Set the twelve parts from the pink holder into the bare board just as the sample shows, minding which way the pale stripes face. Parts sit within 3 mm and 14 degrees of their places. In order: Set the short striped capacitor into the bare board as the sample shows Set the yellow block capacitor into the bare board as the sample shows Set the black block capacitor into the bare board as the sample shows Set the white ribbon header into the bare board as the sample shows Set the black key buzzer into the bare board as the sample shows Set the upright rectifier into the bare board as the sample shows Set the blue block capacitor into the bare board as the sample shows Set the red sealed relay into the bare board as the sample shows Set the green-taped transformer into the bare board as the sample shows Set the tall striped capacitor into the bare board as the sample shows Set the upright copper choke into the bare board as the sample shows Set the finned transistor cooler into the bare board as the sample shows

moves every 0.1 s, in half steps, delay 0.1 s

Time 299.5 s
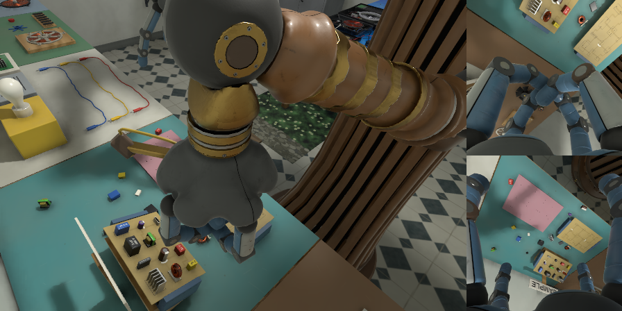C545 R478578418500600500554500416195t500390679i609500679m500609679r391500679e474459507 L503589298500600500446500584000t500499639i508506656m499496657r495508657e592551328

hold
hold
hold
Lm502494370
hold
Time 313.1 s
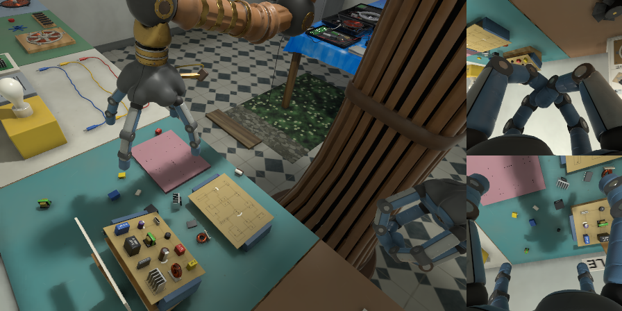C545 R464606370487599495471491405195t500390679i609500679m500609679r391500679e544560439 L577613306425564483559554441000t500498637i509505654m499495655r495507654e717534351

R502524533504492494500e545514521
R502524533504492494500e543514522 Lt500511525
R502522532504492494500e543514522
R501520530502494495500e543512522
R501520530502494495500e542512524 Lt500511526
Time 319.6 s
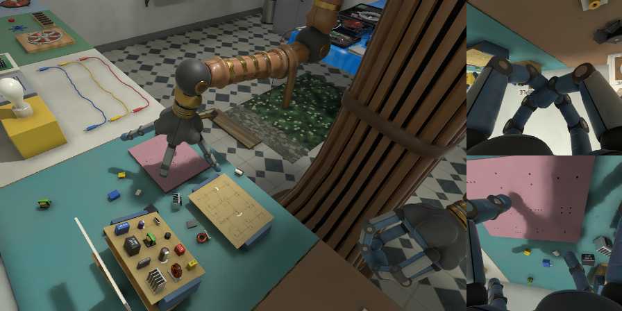C545 R467647392473596504487500401120t500425679i643500660m500564679r357500660e564583449 L578630306425564483559554441000t500497637i509505654m499495654r495507654e717552351

Rt500510500m500487500 Lt500511525
Rt500512500m500487500 Lr494491371
R498508501t500512500m500487500
R498522501500502500500t500513500m500487500
R497534499t500513500m500487500
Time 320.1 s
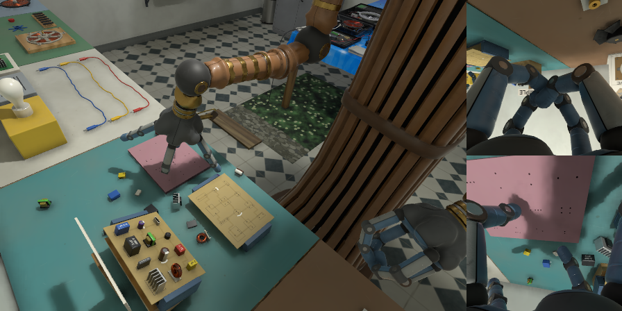C545 R467648392473596504487500401083t500442679i643500660m500545679r357500660e564583449 L577630306425564483559554441000t500498636i509505654m499494654r495507654e717552351

R497532497t500513499m500487499
R497524499t500513499m500486499
R496516500t500513500m500494500
R494516502t500511500m500495500
R487514510t500512500m500497500
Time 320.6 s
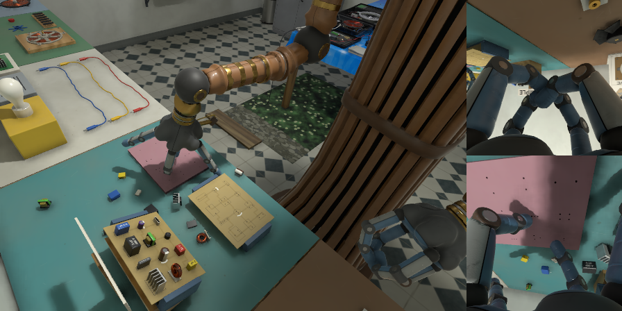C545 R467652392474596504486500401045t500464679i644500659m500528679r357500660e564582448 L578630306425564483559554441000t500498636i509505654m499494654r495507654e717552351

R481512516t500502499i501500499m500494498
R484510513t500510495i497499502m500482491r501500500 Lt500511526
Rt500517490i493499506m500472483r504500503
R494500502t500521489i489499509m500472482r507500505
R496492501t500513493i489500509m500483489r506500504
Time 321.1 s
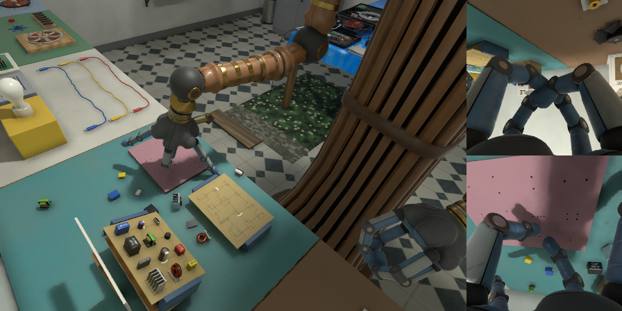C545 R464653394475597503486500401002t500483671i642500661m500504667r363500665e562582448 L577630306425564483559554441000t500497637i509505654m499494654r495507654e717552351

R498478501t500504498i493500505m500496498r503500502
R497470499t500501500i497500502m500500501r501500500
R497482499t500490508i513500490m500524514r486500489
Rt500491507r484500488
Ri512500490 Lt500511525
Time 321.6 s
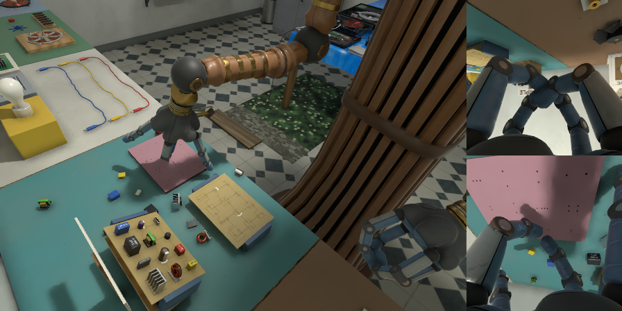C545 R464646394473596504486500401012t500480676i635500667m500512673r369500670e564582449 L578630306425564483559554441000t500497636i509505654m499494654r495507654e717552351

R496506500i505500496
Ri505500495r495500496
Rr495500496
Ri502500498m500501500r495500496
R490502497501500502500t500499501i503500497
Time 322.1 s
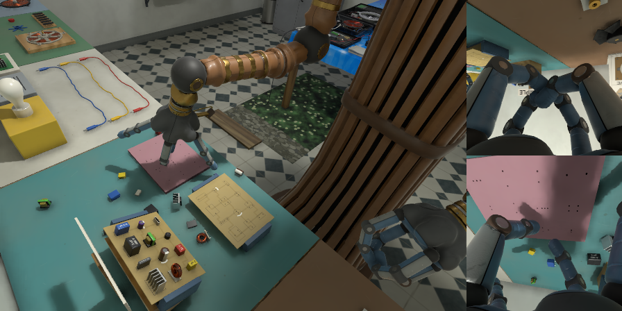C545 R464646394473596504486500401028t500477678i642500661m500524679r357500660e563582449 L577630306425564483559554441000t500498636i509505654m499494654r495507654e717552351

R475490486501500508500i503500497
R465486475501500514500i505500496
R473502476501500514500
R487518484502500510500
R494516491
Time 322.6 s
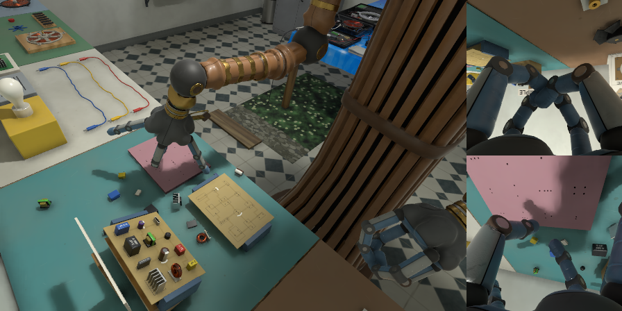C545 R459645389464593505486500401030t500476679i644500660m500525679r354500658e562582447 L577630306425564483559554441000t500497637i509505654m499494654r495507654e717552351

hold
R497506499 Lt500511526
hold
hold
R506516500
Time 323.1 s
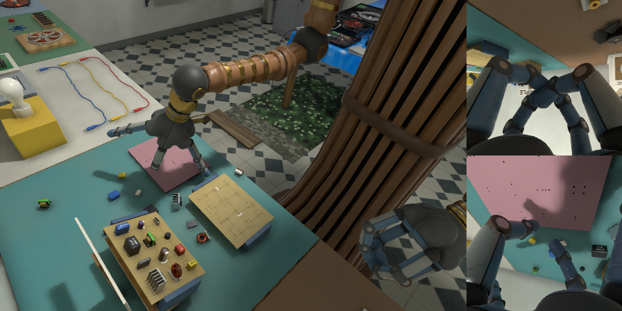C545 R459646389463593505486500401030t500476679i645500659m500525679r354500658e562582447 L577630306425564483559554441000t500497637i509505654m499495654r495507654e717552351

R513524499
R514522499
R511518500
R504516500 Lt500511525
R500514500
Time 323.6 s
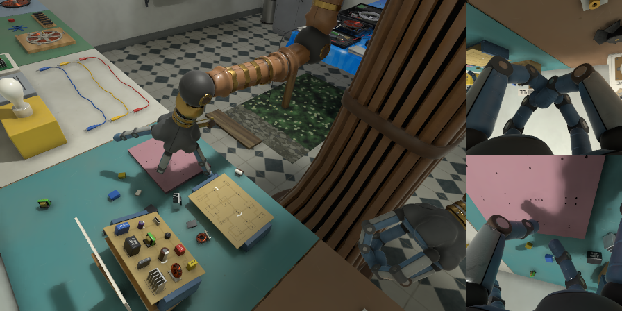C545 R462649389463593505486500401030t500476679i645500659m500525679r354500658e564582448 L578630306425564483559554441000t500497636i509505654m499494654r495507654e717552351

R502510506
R509506512
R512504515
R512506515
R512508515
